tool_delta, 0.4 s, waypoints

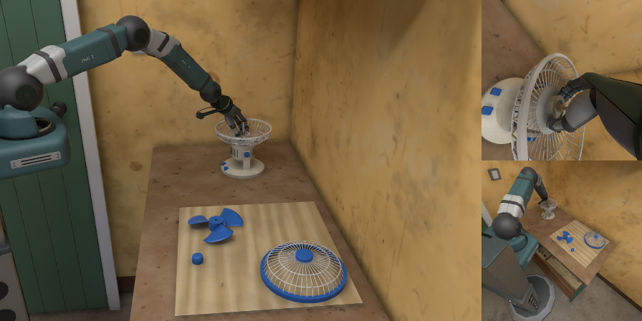R 10 630 1562, 45 89 -12, 27 -1 96, 49, tips 15 15 125, 23 79 126, 7 80 125. Base. Camera 777, 0 43 90, 100 -1 0

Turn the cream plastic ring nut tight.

R499500501512532535483t500508499i500497499m500495499 B500500500
